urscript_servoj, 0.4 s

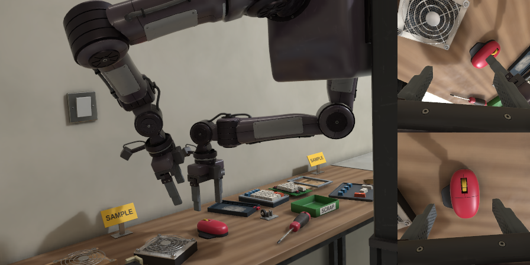R joints 5 -2 -28 85 6 -90 27, 438 -40 91, 0 0 -100, -9 -100 0, 82. L joints 70 49 -100 103 -51 -3 172, 417 108 171, -2 -40 -92, 55 -77 32, 89. Torso joints 916. Base. Camera -311 905 459, 62 -77 -13, -78 -62 -7
servoj([0.0814, -0.0410, -0.4866, 1.4839, 0.1115, -1.5701, 0.4626]) # right
rq_move(65) # right
servoj([1.2222, 0.8472, -1.7463, 1.7964, -0.8825, -0.0439, 2.9965]) # left
rq_move(49) # left
set_torso([0.916])
set_base([0.000, 0.000, 0.0000])

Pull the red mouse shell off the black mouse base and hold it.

servoj([0.0843, -0.0425, -0.4870, 1.4795, 0.1112, -1.5720, 0.4630]) # right
rq_move(88) # right
servoj([0.6585, 0.7131, -1.1165, 1.5580, -1.0340, -0.1022, 3.0124]) # left
rq_move(81) # left
set_base([0.000, 0.000, 0.0002])
